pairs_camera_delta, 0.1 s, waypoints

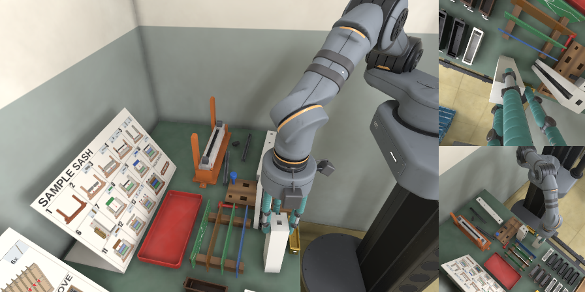R 138 182 607, 3 78 63, -83 -33 44, 47. Base. Camera 1468, -3 -77 -64

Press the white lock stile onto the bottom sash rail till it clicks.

position x=+0 y=+0 z=+0 rotation rx=+0.7 ry=-0.2 rz=-0.1 grip=-9 | base forward=+0 left=+0 turn_left=+0.0
